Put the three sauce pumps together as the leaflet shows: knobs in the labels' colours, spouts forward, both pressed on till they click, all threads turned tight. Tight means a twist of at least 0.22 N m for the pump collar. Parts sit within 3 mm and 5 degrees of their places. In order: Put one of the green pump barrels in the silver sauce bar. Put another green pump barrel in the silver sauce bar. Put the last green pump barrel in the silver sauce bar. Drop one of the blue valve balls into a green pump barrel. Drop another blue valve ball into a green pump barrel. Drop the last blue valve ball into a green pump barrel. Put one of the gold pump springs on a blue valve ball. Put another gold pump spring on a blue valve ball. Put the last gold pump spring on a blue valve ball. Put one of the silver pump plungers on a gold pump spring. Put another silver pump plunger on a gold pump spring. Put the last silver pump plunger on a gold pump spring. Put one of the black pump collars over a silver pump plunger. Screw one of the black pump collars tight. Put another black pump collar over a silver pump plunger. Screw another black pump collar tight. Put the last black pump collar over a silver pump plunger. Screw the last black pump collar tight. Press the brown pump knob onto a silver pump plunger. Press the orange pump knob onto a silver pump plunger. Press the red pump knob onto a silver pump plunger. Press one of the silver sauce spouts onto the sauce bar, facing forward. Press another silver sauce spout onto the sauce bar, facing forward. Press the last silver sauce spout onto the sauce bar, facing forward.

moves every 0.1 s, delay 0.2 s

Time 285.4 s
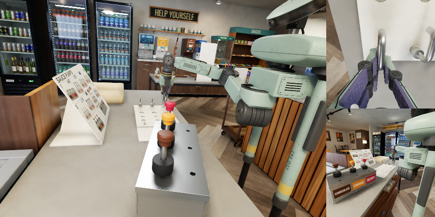C519 R509577529497599513402500480007e599535511

R501497486499498500500e504496499
R503493470499496500500e507493498
R506489456500493500500e508492498
R508488449499491500500e507493498
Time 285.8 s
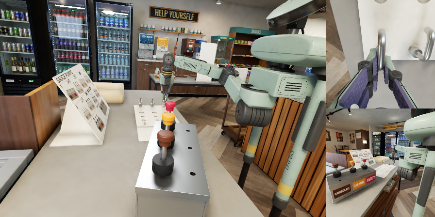C519 R509576525497599512403500478007e600533511

R508487443498489500500e505492498
R509487443498489499500e502492498
R510487443498488499500e499493498
R510487444498488499500e496492497
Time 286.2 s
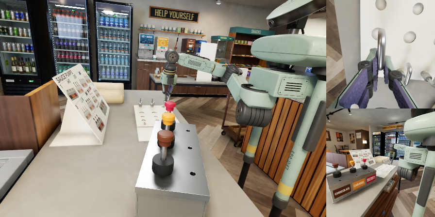C519 R512571504495599511406499465007e602530510

R510487443498488499500e493491497
R510486443498489499500e490490497
R510487444498489500500e487489496
R511487444499488500500e484488495
